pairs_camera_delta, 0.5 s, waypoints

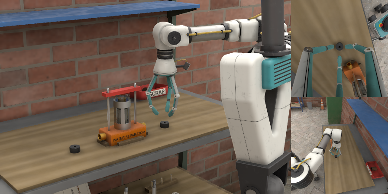R 71 54 1797, 0 96 28, -34 27 -90, 44, tips 0 -29 200, 25 14 200, -25 14 200. Base. Camera 637, -1 -96 -29

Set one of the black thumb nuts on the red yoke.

position x=+1 y=+44 z=+13 rotation rx=-0.1 ry=+0.0 rz=+0.0 grip=+1 thumb thumb_x=+0 thumb_y=+0 thumb_z=+0 index index_x=+0 index_y=+0 index_z=+0 middle middle_x=+0 middle_y=+0 middle_z=+0 | base forward=+0 left=+0 turn_left=+0.0
